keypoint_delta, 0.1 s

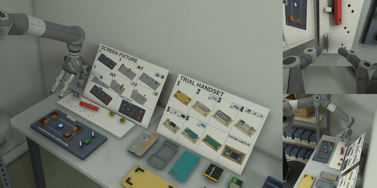R -278 875 1268, -4 100 -6, -55 -7 -84, 40, tips 0 -32 176, 30 124 157, 0 31 178, -30 122 159. Base. Camera 964, 5 58 82, 100 -8 0

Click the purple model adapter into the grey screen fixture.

R501503501503501504496500497t500500500i500500500m500500500r500503497
